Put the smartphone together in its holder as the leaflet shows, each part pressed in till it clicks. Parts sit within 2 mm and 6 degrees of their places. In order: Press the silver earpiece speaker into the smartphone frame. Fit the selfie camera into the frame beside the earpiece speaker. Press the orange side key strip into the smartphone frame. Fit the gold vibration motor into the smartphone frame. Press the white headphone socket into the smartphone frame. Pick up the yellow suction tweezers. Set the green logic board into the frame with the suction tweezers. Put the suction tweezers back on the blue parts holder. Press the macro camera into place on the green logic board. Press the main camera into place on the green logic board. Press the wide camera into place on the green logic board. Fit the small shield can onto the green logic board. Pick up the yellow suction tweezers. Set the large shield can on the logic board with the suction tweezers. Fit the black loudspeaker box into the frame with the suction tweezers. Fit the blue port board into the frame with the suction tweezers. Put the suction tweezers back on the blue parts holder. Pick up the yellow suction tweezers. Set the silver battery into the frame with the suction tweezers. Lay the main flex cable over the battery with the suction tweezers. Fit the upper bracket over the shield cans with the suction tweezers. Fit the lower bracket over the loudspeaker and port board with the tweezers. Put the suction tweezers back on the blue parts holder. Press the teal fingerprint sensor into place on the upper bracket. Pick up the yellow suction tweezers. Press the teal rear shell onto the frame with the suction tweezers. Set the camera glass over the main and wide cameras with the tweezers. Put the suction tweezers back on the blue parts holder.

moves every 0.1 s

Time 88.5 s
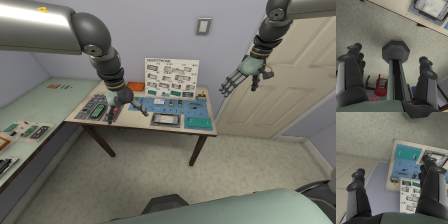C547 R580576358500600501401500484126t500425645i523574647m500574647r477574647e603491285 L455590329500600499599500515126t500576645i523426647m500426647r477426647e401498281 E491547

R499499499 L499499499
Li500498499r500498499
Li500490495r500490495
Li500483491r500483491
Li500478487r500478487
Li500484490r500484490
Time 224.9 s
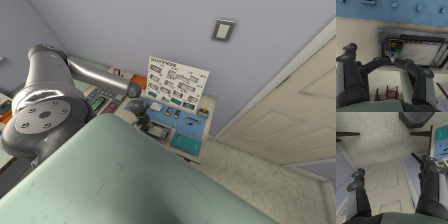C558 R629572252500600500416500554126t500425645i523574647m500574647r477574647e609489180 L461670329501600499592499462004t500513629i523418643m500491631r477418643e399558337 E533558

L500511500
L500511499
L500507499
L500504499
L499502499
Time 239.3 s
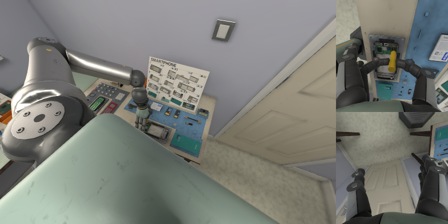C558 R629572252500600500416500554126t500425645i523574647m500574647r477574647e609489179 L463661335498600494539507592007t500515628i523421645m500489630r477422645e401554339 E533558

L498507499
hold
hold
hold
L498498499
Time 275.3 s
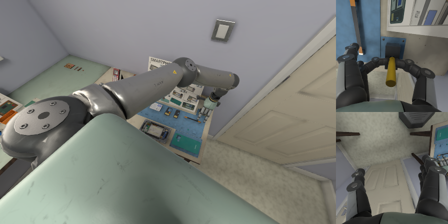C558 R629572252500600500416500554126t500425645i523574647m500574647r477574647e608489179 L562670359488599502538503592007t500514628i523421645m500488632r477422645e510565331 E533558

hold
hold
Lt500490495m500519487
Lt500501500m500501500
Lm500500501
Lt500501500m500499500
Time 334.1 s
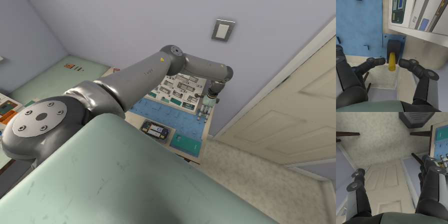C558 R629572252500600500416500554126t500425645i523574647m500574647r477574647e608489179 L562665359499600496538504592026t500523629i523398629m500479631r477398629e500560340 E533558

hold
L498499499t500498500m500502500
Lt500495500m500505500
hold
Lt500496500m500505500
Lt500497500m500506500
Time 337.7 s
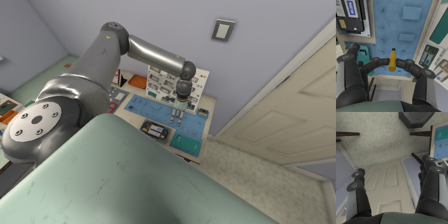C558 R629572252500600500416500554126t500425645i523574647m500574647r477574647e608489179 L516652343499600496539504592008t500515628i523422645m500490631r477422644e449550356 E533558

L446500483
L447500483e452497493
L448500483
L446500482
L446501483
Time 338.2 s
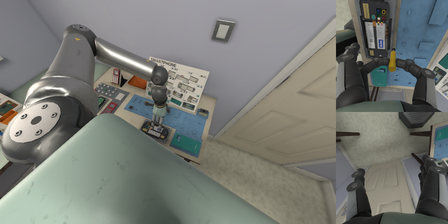C558 R629572252500600500416500554126t500425645i523574647m500574647r477574647e609489179 L485653333500600496539504592008t500515628i523422645m500490631r477422644e421550350 E533558

L450502484
L455504485
L466504489
L477504493
L489502496
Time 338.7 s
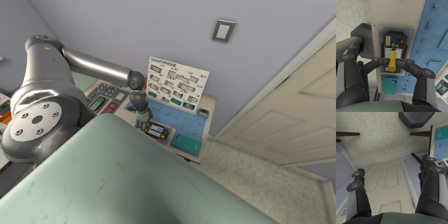C558 R629572252500600500416500554126t500425645i523574647m500574647r477574647e609489180 L465655326500600496539504592008t500515628i523422645m500490631r477422644e400553339 E533558

hold
hold
hold
hold
hold
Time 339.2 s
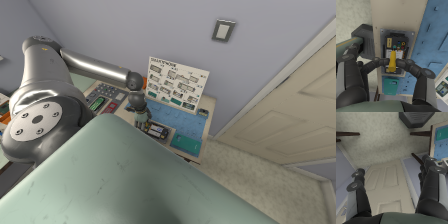C558 R629572252500600500416500554126t500425645i523574647m500574647r477574647e609489180 L464655326499600496539504592008t500515628i523422645m500490631r477422644e399553338 E533558

hold
L501499499
hold
hold
hold
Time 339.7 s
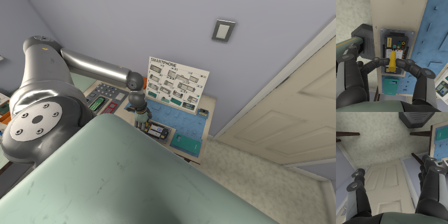C558 R629572252500600500416500554126t500425645i523574647m500574647r477574647e609489180 L464655326499600496539504592008t500515628i523422645m500490631r477422644e399553338 E533558

L500506500499500501500
L500511500
L500512499499500501500
L499509499
L498509499
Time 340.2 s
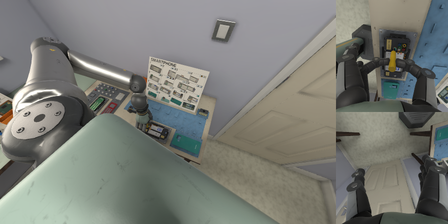C558 R629572252500600500416500554126t500425645i523574647m500574647r477574647e609489179 L464660326498600494539506592008t500515628i523422645m500489631r477422644e402554340 E533558

L498509499
L498507499
hold
hold
hold
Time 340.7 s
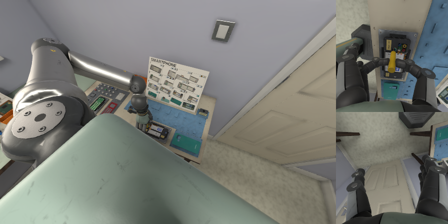C558 R629572252500600500416500554126t500425645i523574647m500574647r477574647e609489180 L464661327498600495539506592008t500514628i523422645m500489630r477422644e402555341 E533558

hold
hold
L498497499
L499489499
L509483496e508491507
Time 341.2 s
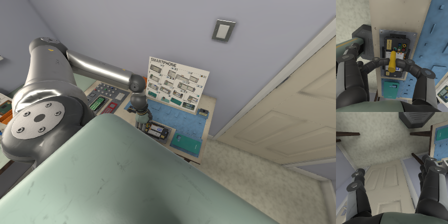C558 R629572252500600500416500554126t500425645i523574647m500574647r477574647e609489179 L464658326498600494538506592008t500515628i523422645m500489631r477422644e401554339 E533558

L520480491
L534486485
L545493481
L551498478
L552499478e571502522
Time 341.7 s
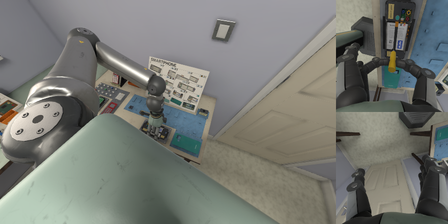C558 R629572252501600500416500554126t500425645i523574647m500574647r477574647e609489180 L486653317497600494539506592008t500515628i523422645m500489631r477422644e425553352 E533558

L551499478e571502514
L551499478e569504507
L551500477e567504501
L549500478e561503496
L547502480
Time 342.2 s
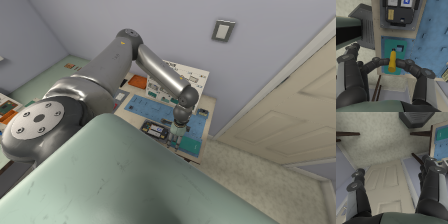C558 R629572252501600500416500554126t500425645i523574647m500574647r477574647e609489179 L511654308497600495538506592008t500515628i523422645m500489631r477422644e463554355 E533558

L543505482
L532506486
L519506491
L509504496
hold
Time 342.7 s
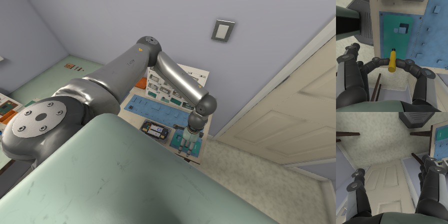C558 R629572252500600500416500554126t500425645i523574647m500574647r477574647e608489179 L526657302497600495538506592008t500515628i523422645m500489631r477422644e480558351 E533558

hold
hold
hold
hold
L498507500
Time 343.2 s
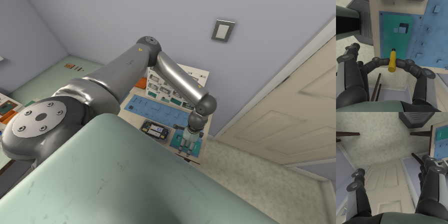C558 R629572252500600500416500554126t500425645i523574647m500574647r477574647e608489179 L526657302497600495539506592008t500515628i523422645m500489631r477422644e479558351 E533558

L497513500
L497513500
L498509500
L499507500
L498506500
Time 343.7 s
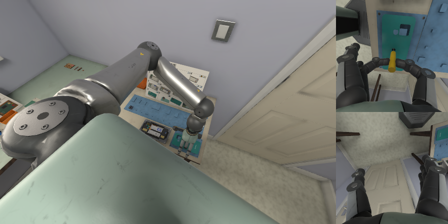C558 R629572252500600500416500554126t500425645i523574647m500574647r477574647e609489179 L526663302497600494538506592008t500515628i523422645m500489630r477422644e479562350 E533558

hold
hold
hold
L498496500
L497489500
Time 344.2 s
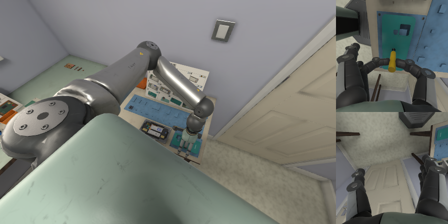C558 R629572252500600500416500554126t500425645i523574647m500574647r477574647e609489179 L526662302497600494539506592008t500515628i523422645m500489631r477422644e479562350 E533558

L491481503
L481478507
L467483513e466483511
L455490518
L449495521
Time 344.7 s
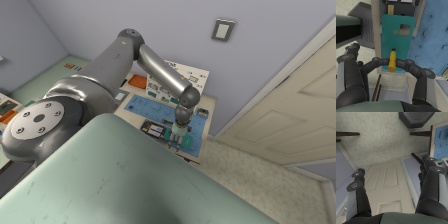C558 R629572252500600500416500554126t500425645i523574647m500574647r477574647e608489179 L510653308498600495539506592008t500515628i523422645m500489631r477422644e464554355 E533558

L447499522
L447500521
L448500521
L450504520e436496488
L456509518
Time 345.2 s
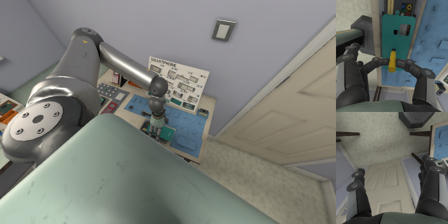C558 R629572252500600500416500554126t500425645i523574647m500574647r477574647e609489179 L485654318498600494539506592008t500515628i523422645m500489631r477422644e428553353 E533558

L467511513
L479512508
L491507503
hold
hold
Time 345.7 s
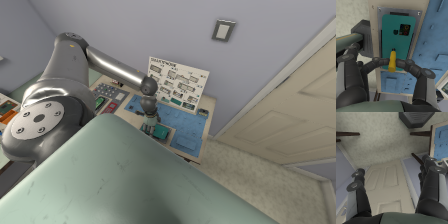C558 R629572252500600500416500554126t500425645i523574647m500574647r477574647e609489179 L475659322498600494539506592008t500515628i523422645m500489631r477422644e416554348 E533558

hold
L500500500
L500501500500499500500
L499502500
L499503500
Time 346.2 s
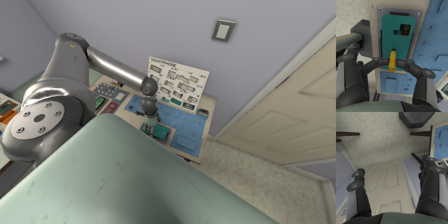C558 R629572252500600500416500554126t500425645i523574647m500574647r477574647e609489179 L475660322498600494538506592008t500515628i523422645m500489631r477422644e416555348 E533558

L499504499
L500503499
hold
L499501499
hold
hold
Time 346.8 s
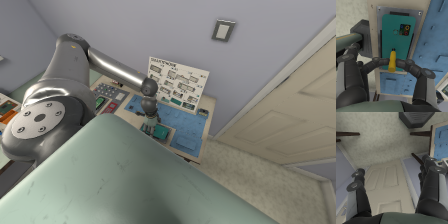C558 R629572252500600500416500554126t500425645i523574647m500574647r477574647e609489180 L475661323498600494538506592008t500515628i523422645m500489631r477422644e416555348 E533558

L501502503493500502500
L502502507487500505500
L503503509484500507500
L503504509484500507500
L503504508485500506500
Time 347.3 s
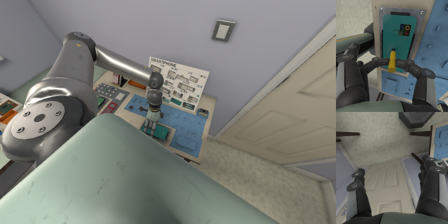C558 R629572252500600500416500554126t500425645i523574647m500574647r477574647e609489180 L477661326489596473536529589008t500515628i523422645m500489630r477422644e422555351 E533558

L501504505488500505500
L500503502
L499502500498500501500
L499499499
L499497499
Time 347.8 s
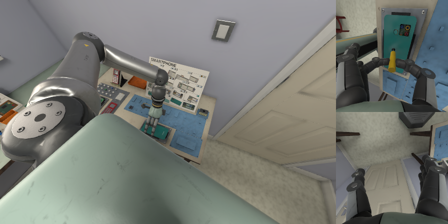C558 R629572252500600500416500554126t500425645i523574647m500574647r477574647e609489179 L477661327485591462535541585008t500515628i523422645m500489630r477422644e427556352 E533558

L499495499
L500494499501501499500
L501495497503507496500e499492500
L503497496505514493500e499494500
L505497494508520489500e496497499
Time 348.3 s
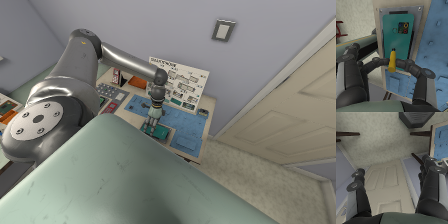C558 R629572252500600500416500554126t500425645i523574647m500574647r477574647e609489179 L478659326486594468545535582008t500515628i523422645m500489631r477422644e426553352 E533558

L506497493510526486500e490497497
L506497493510529485500e488498496
L506498493508530484500e483499494
L507497493507530483500
L506498493506530482500
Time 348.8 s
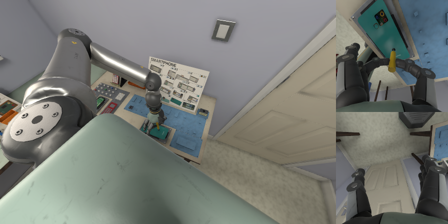C558 R629572252500600500416500554126t500425645i523574647m500574647r477574647e609489179 L482658323503599487587504549008t500515628i523422645m500489631r477422644e418552349 E533558

L506499493504530481500
L505500493502529480500
L505500494502528478500
L505500494503527477500
L506500495504525477500
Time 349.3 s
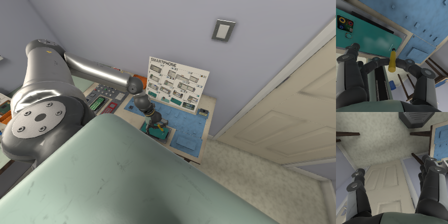C558 R629572252500600500416500554126t500425645i523574647m500574647r477574647e609489179 L487658320533593484594466497008t500515628i523422645m500489631r477422644e397555337 E533558

L506500495504522478500
L504500496504518482500
L502501497504512487500
L502504497502507492500
L500508498
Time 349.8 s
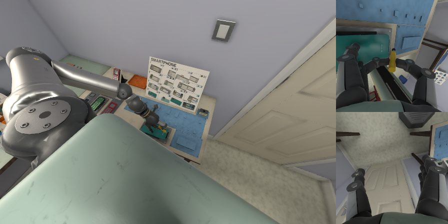C558 R630572252500600500416500554126t500425645i523574647m500574647r477574647e609489180 L490658318553582477576442469008t500515628i523422645m500489631r477422644e390556330 E533558

L498512499
L496515500
L497515500
hold
hold
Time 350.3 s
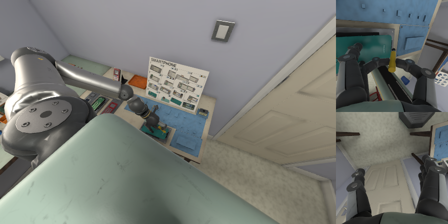C558 R630572253500600501416500554126t500425645i523574647m500574647r477574647e609489181 L489661320550584480577446467008t500515628i523427647m500489631r477426646e391557332 E533558

hold
L499501500
L497491501
L491484506497500496500
L481481513500500500500
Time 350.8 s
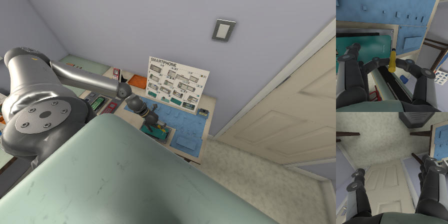C558 R630572252500600500416500554126t500425645i523574647m500574647r477574647e609489179 L487657320552583478577444469008t500515628i523423646m500489631r477422645e388556327 E533558

L471486523503500506500
L463494531504500511500
L460498535505500513500
L458499537506500514500
L458499537506500514500
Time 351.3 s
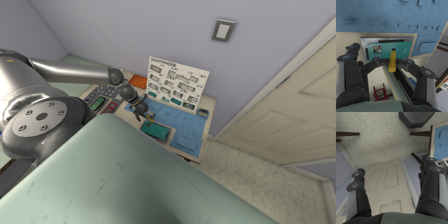C558 R630572252500600500416500554126t500425645i523574647m500574647r477574647e609489180 L467654336536592485585461465008t500515628i523423646m500489631r477422644e382553321 E533558

L457499537506501515500
L457499536506501515500
L457498536507500515500
L458499536507500515500
L458500537506500515500
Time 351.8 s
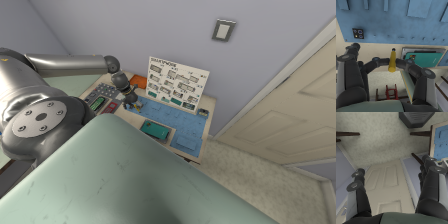C558 R629572252500600500416500554126t500425645i523574647m500574647r477574647e609489180 L446654354513599494592485462008t500515628i523423646m500489631r477422644e382552321 E533558

L460503535505500514500
L464506531505500511500
L473508522503500507500
L482508514502500503500
L491505506
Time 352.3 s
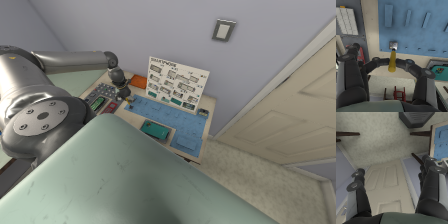C558 R629572252501600500416500554126t500425645i523574647m500574647r477574647e609489179 L427658371495600501592505462008t500515628i523423646m500489631r477422644e385552324 E533558

L497501501
hold
hold
hold
hold
L501499499
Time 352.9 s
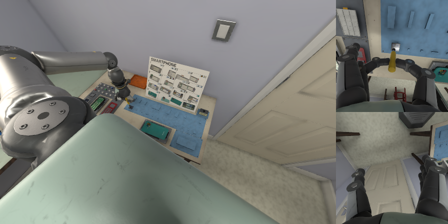C558 R629572252500600500416500554126t500425645i523574647m500574647r477574647e609489179 L426658371495600502592505462008t500515628i523423646m500489631r477422644e385553324 E533558

L502499499
hold
hold
hold
L499506497501500500500
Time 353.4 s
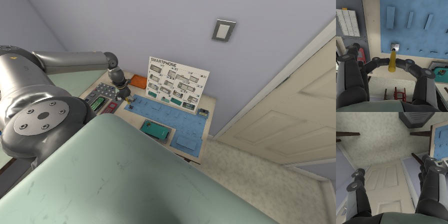C558 R629572252500600500416500554126t500425645i523574647m500574647r477574647e609489179 L426658371495600502592505462008t500515628i523423646m500489631r477422644e385553324 E533558

L499512496
L499512497501500500500
L500508499
L499506499
L499505499
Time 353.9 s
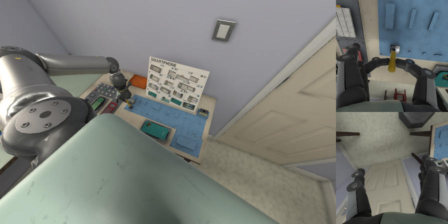C558 R629572252500600500416500554126t500425645i523574647m500574647r477574647e609489180 L426663371495600503592506462008t500515628i523423646m500489631r477422644e385554325 E533558

L499504499
hold
hold
hold
L499497499
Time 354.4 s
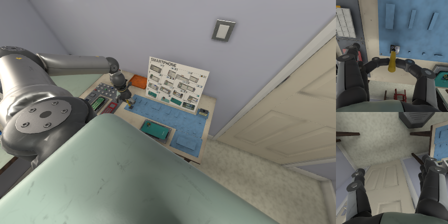C558 R630572252500600500416500554126t500425645i523574647m500574647r477574647e609489180 L426663371495600503592506462008t500515628i523423646m500489631r477422644e386554325 E533558

L499489497
L505481493500498500500
L511478487500494500500
L516483483500486499500
L519489481500479499500
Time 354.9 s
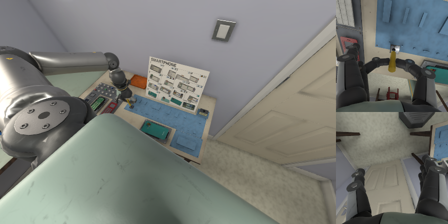C558 R629572252501600500416500554126t500425645i523574647m500574647r477574647e609489180 L431655366495600502597505477008t500515628i523423646m500489631r477422644e384552323 E533558

L519495480500475499500
L519498480499474499500
L519499481499473499500
L519499480500473499500
L519500480500473500500
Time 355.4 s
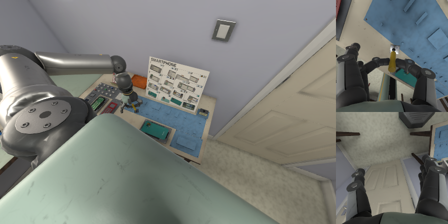C558 R629572252500600500416500554126t500425645i523574647m500574647r477574647e609489179 L442654355496600500597504526008t500515628i523423646m500489631r477422644e386553325 E533558

L519499480499473500500
L519499480499472500500
L518499481499472500500
L519500480499473500500
L519500480499473500500
